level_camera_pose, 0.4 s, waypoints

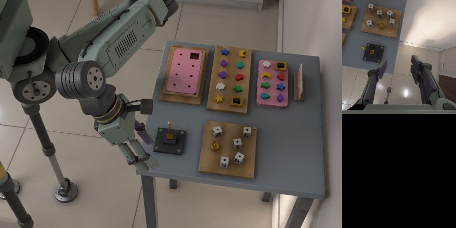R -58 858 569, 46 89 -5, 1 -6 -100, 60. Camera 1781, -1 79 62, 100 1 0
R486715392546589495501494400060

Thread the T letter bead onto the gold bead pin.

R512713398554582482469500405060
